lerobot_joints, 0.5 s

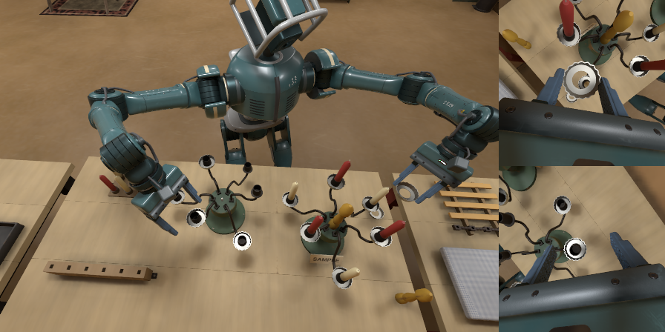R joints 135 67 -113 90 -63 85 -23, 485 -356 313, 30 31 -90, 72 -70 0, 85. L joints 106 39 -80 66 -71 94 -37, 575 216 320, 16 -39 -91, -93 -37 0, 54. Torso joints 338. Base. Camera 734 -268 846, -54 16 -83, 27 96 1
{"right_j1.pos": 134.5, "right_j2.pos": 67.3, "right_j3.pos": -113.5, "right_j4.pos": 89.9, "right_j5.pos": -63.3, "right_j6.pos": 84.9, "right_j7.pos": -22.8, "right_grip.pos": 77, "left_j1.pos": 106.3, "left_j2.pos": 39.2, "left_j3.pos": -79.9, "left_j4.pos": 65.6, "left_j5.pos": -70.7, "left_j6.pos": 94.0, "left_j7.pos": -36.5, "left_grip.pos": 49, "t1.pos": 337.8, "forward.pos": 0.0, "left.pos": 0.0, "turn_left.pos": 0.0}

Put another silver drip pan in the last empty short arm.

{"right_j1.pos": 134.5, "right_j2.pos": 67.2, "right_j3.pos": -113.5, "right_j4.pos": 89.9, "right_j5.pos": -63.3, "right_j6.pos": 84.8, "right_j7.pos": -22.8, "right_grip.pos": 77, "left_j1.pos": 108.6, "left_j2.pos": 31.2, "left_j3.pos": -78.5, "left_j4.pos": 77.7, "left_j5.pos": -66.3, "left_j6.pos": 91.2, "left_j7.pos": -25.3, "left_grip.pos": 44, "t1.pos": 338.0, "forward.pos": 0.0, "left.pos": -0.2, "turn_left.pos": 0.0}
